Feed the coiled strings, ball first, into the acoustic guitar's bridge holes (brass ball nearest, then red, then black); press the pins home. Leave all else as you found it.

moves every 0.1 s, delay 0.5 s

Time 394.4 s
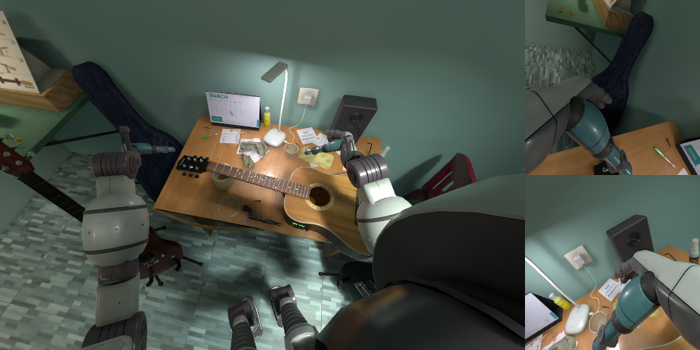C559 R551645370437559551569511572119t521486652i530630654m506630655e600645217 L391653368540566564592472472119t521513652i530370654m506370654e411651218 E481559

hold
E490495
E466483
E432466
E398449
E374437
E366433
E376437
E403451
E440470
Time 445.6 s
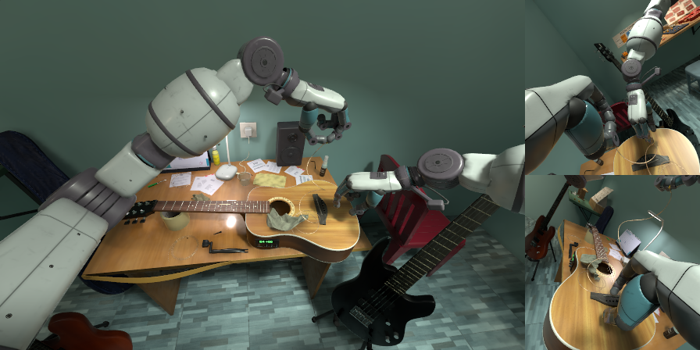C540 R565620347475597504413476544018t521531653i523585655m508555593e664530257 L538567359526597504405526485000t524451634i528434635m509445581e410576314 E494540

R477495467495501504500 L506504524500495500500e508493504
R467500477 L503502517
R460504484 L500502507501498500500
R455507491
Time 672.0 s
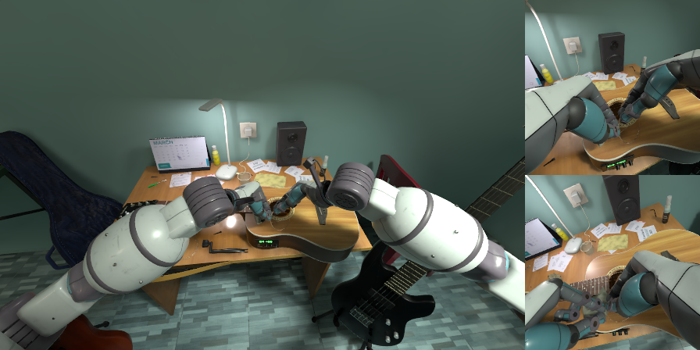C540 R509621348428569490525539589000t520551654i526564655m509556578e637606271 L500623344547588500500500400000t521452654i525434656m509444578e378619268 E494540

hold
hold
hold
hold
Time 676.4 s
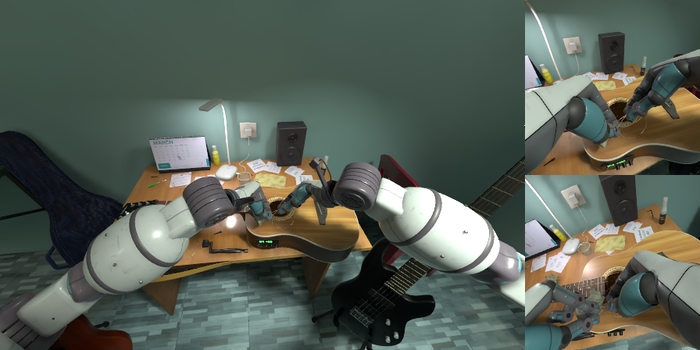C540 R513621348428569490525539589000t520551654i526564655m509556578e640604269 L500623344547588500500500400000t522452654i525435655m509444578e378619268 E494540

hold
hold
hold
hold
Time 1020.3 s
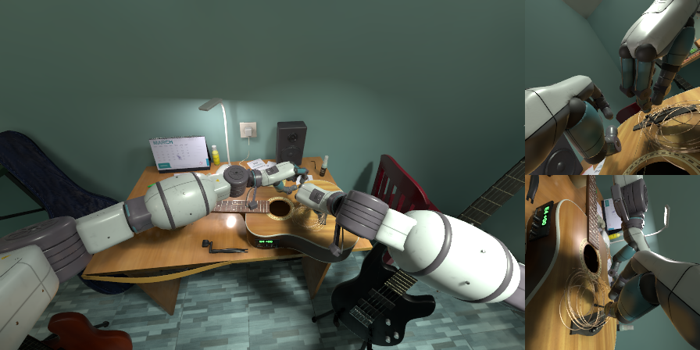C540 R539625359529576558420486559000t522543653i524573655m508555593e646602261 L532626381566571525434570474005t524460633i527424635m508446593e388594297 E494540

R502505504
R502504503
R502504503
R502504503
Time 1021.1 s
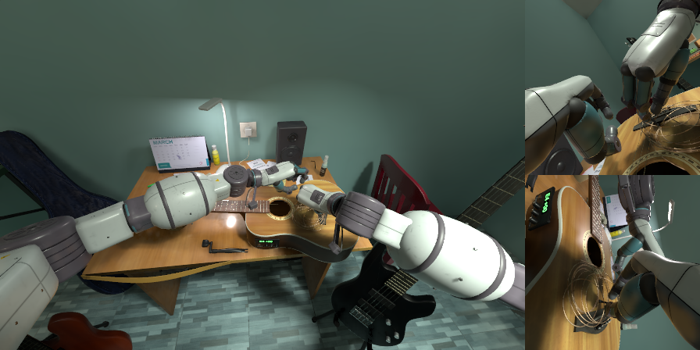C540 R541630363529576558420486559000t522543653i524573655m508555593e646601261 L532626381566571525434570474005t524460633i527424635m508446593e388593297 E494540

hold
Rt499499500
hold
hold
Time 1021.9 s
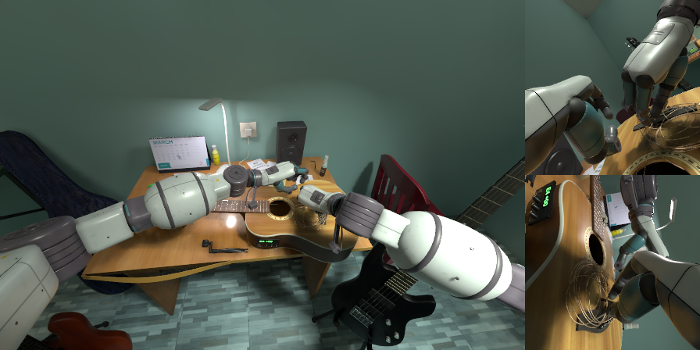C540 R542632364529576558420486559000t522544653i524573655m508555593e646602260 L532626381566571525434570474005t524460633i527424635m508446593e388593297 E494540

Ri501494500
Rt500505500i501494499
Rt501502499i501496499
Rt501506498i501493498m500500497
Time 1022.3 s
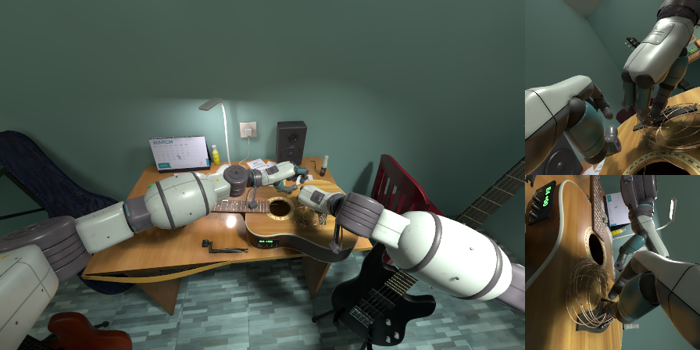C540 R542632364529576558420486559000t521544653i524572655m508555593e646602260 L532626381566571525434570474005t524460633i527424635m508446593e388593297 E494540

Rm500499496
hold
Rm500500496
Rm500500496
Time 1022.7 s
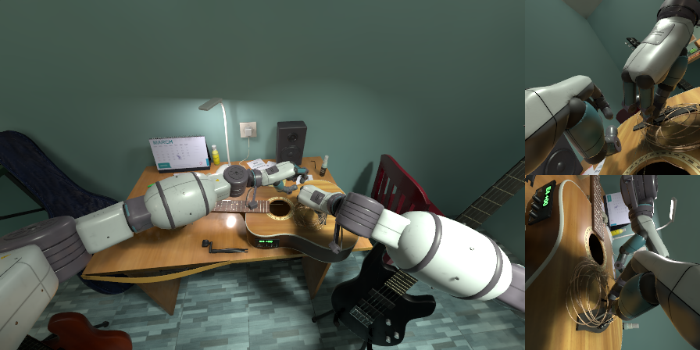C540 R542632364529576558420486559000t521548654i525567656m508555593e646602260 L532626381566571525434570474005t524460633i527424635m508446593e388593297 E494540

hold
Rm500500496
hold
hold
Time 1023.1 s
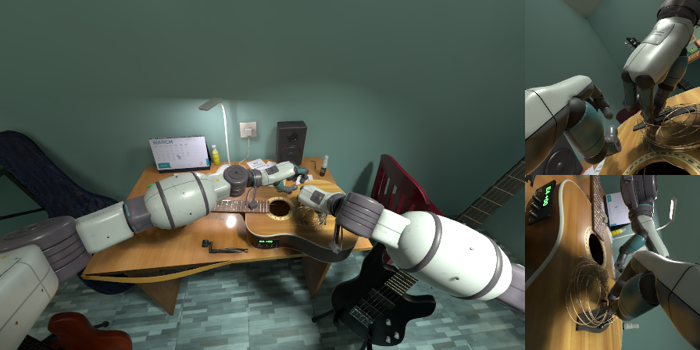C540 R542632364529576558420486559000t521548653i525566655m508554589e646602260 L532626381566571525434570474005t524460633i527424635m508446593e388593297 E494540

hold
hold
hold
hold
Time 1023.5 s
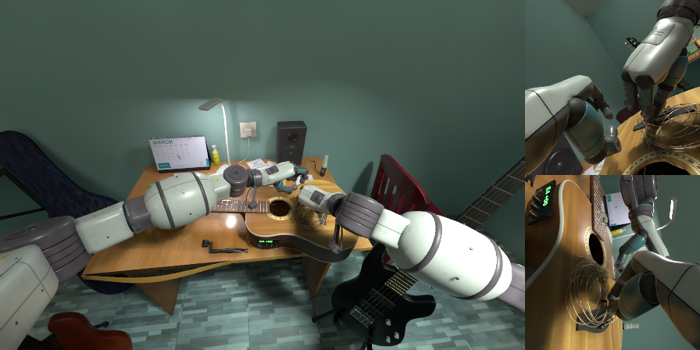C540 R542632364529576558420486559000t521548653i525566655m509554584e646602260 L532626381566571525434570474005t524460633i527424635m508446593e388593297 E494540

R500499500
R500498499
R500497499
R500496499
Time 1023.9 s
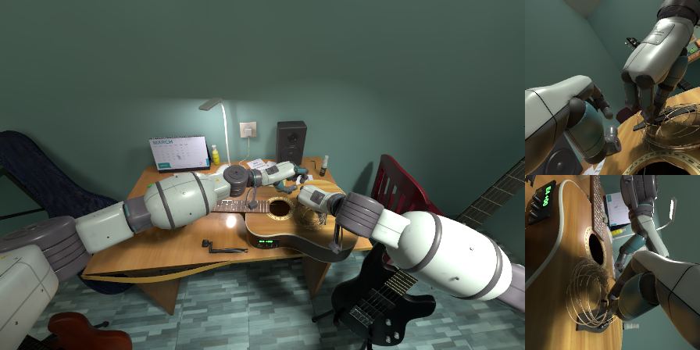C540 R542632364529576558420486559000t521548653i525566655m509554583e646602260 L532626381566571525434570474005t524460633i527424635m508446593e388593297 E494540

R499496500
R499497500
hold
hold
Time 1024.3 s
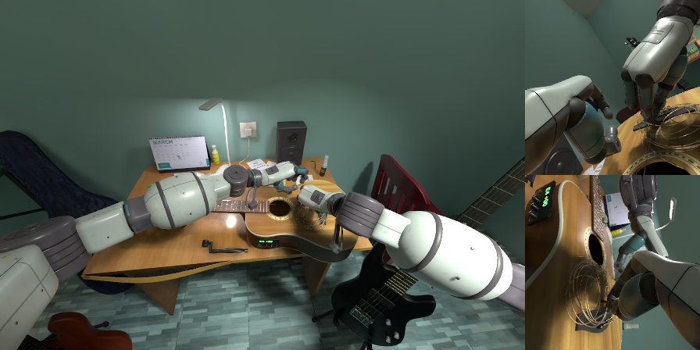C540 R542631364529576558420486559000t521548653i525566655m509554583e646602260 L532626381566571525434570474005t524460633i527424635m508446593e388593297 E494540

hold
hold
R500497499
R499495498
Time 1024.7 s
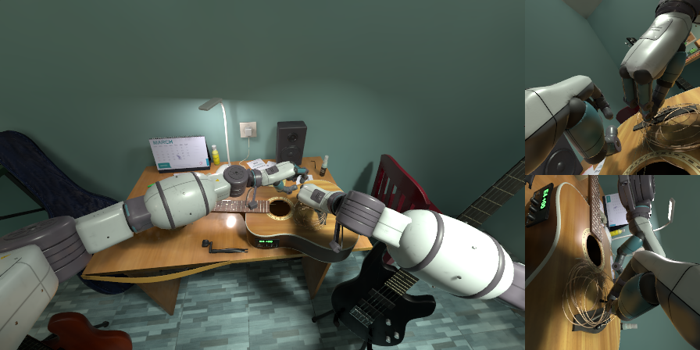C540 R542630364529576558420486559000t521548653i525566655m509554583e646601261 L532626381566571525434570474005t524460633i527424635m508446593e388593297 E494540

R499493498
R498494498
R499494498
R498494498
R498491497
R498489496
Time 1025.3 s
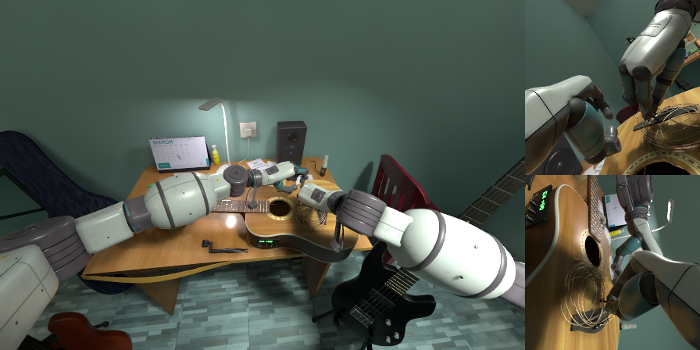C540 R542629364529576558420486559000t521548653i525566655m509554583e646601261 L532626381566571525434570474005t524460633i527424635m508446593e388593297 E494540

R498487495
R497486495
R496485495
R497487496
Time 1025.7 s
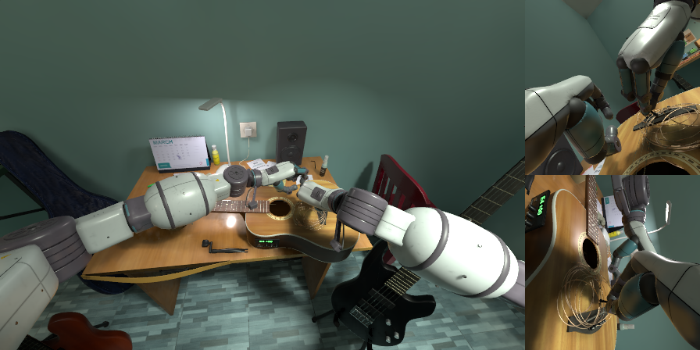C540 R541626363529576558420486559000t521548653i525566655m509554583e646601262 L532626381566571525434570474005t524460633i527424635m508446593e388593297 E494540

R498491497
hold
hold
hold
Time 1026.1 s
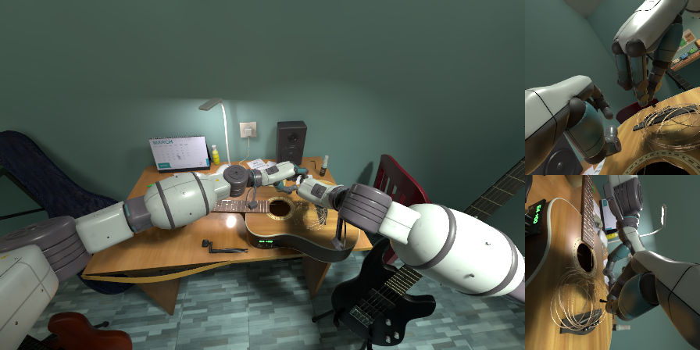C540 R540621361529576558420486559000t521548653i525566655m509554583e646600263 L532626381566571525434570474005t524460633i527424635m508446593e388593297 E494540

hold
R509499498494502504500
R518497496489504509500
R524495495486505513500e522469487
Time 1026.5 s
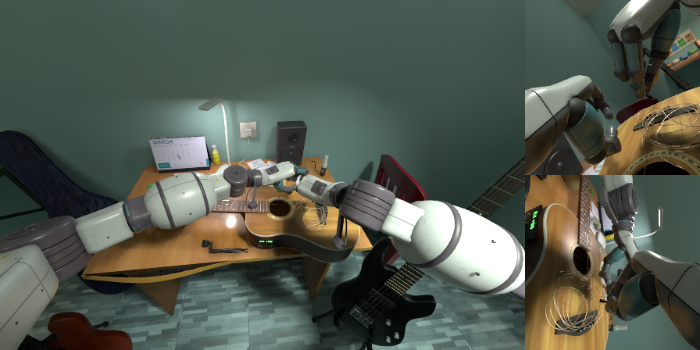C540 R539618360529576558420486559000t521548653i525566655m509554583e646599264 L532626381566571525434570474005t524460633i527424635m508446593e388593297 E494540

R524497494485505513500
R525497494485505513500
R525500494485505513500
R526503494485505513500
R527506494485506513500
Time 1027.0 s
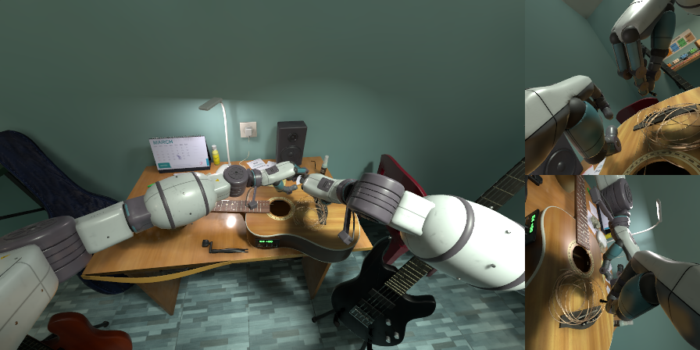C540 R543618359527581552423486562000t521548653i525566655m509554583e649596263 L532626381566571525434570474005t524460633i527424635m508446593e388593297 E494540

R528510494485506513500
R528513494485505513500
R528515494485505513500
R526517494486505512500
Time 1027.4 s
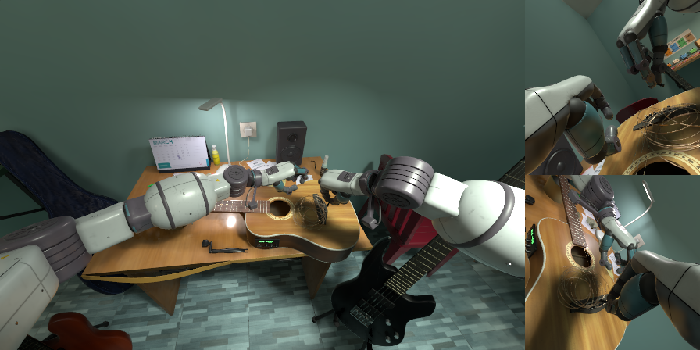C540 R553618355512595530431487571000t521548653i525566655m509554583e657583256 L532626381566571525434570474005t524460633i527424635m508446593e388593297 E494540

R520517495490504509500
R513517497494502505500
R506517498
R502516499
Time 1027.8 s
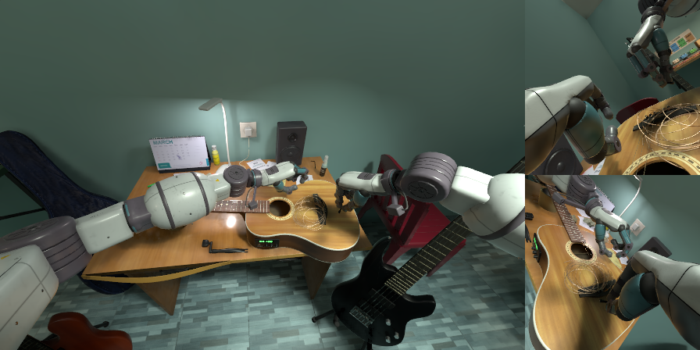C540 R562621352498599511438490578000t521548653i525566655m509554583e664571248 L532626381566571525434570474005t524460633i527424635m508446593e388593297 E494540

R500513500
R500509501
R500505500
hold
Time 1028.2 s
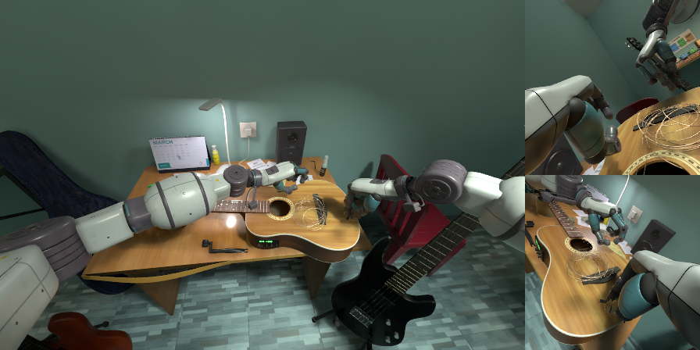C540 R570629349486599496443495582000t521548653i525566655m509554583e667564244 L532626381566571525434570474005t524460633i527424635m508446593e388593297 E494540

hold
hold
R500501500
R500502500
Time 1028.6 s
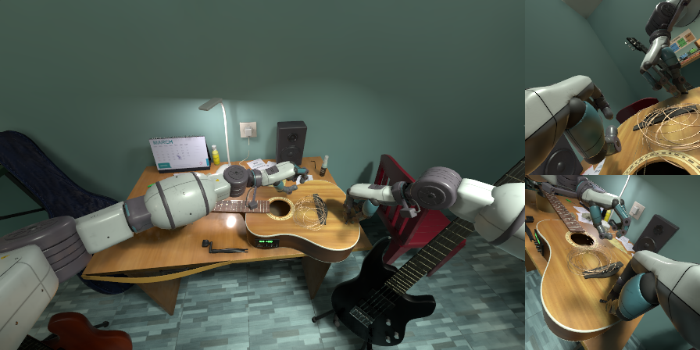C540 R570634349486599496443495582000t521548653i525566655m509554583e666566243 L532626381566571525434570474005t524460633i527424635m508446593e388593297 E494540

R500502500
R500502500
hold
hold
hold
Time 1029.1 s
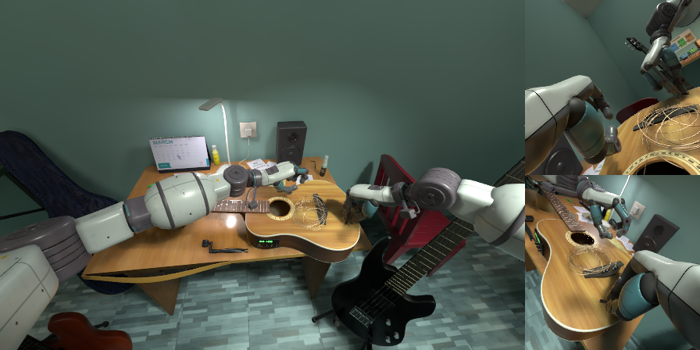C540 R570634349486599496443495582000t521548653i525566655m509554583e666566243 L532626381566571525434570474005t524460633i527424635m508446593e388593297 E494540

R500500500t500503499i500497499
Rt499500500i500499500
Rt500499500i500501500
hold
R500500500t500498500i500501500
Ri499507501
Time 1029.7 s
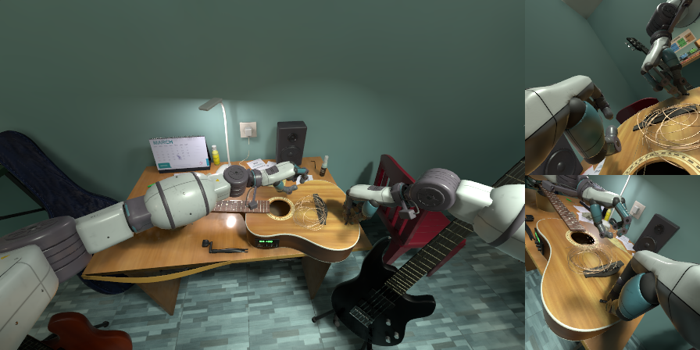C540 R570635349486599496443495582000t521548653i525566655m509554583e666566243 L532626381566571525434570474005t524460633i527424635m508446593e388593297 E494540

Rt500495500i498513501m500500501
R500499500t501492500i498517500m500500505
R500495500t501491500i498512500m500500507
R500491500t501494500i500502499m500500507
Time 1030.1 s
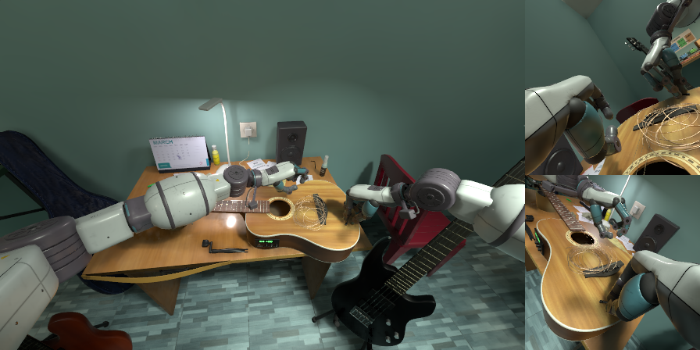C540 R570634349486599496443495582000t521547653i525565655m509554583e666566243 L532626381566571525434570474005t524460633i527424635m508446593e388593297 E494540

R499489500503499498500t501500500m500499504
R498489499506497495500t500503500i501496499m500500503
R498490498508496491500
R498491498510495489500i500499500
